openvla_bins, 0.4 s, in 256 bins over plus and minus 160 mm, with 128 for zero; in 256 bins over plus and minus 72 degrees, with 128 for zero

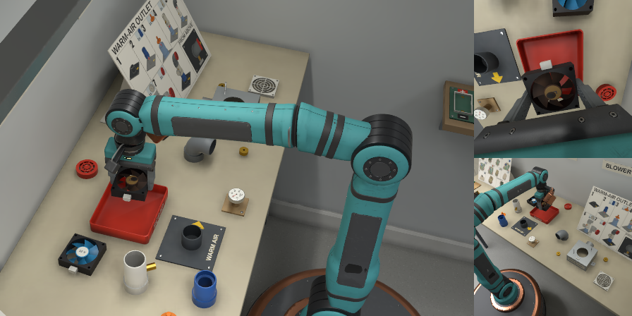R -255 57 1626, -8 69 72, -99 -16 5, 81. Camera 1326, 8 -70 -71

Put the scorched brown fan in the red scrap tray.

123 146 139 127 131 132 166
